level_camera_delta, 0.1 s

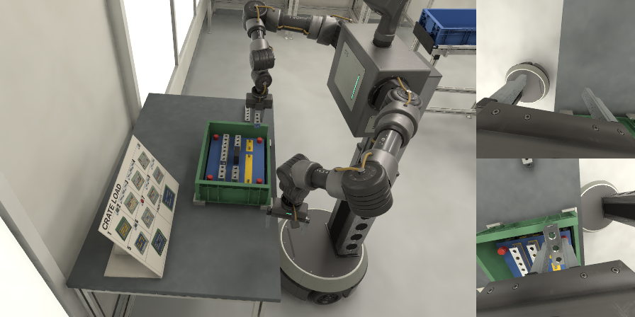R 129 925 1243, 0 100 1, 100 0 -1, 24. L 209 984 709, 0 100 0, -98 0 20, 110. Base. Camera 1096, 3 68 73, 100 -5 0

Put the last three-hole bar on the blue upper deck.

R483512460499503501477 L500500500 B500500500
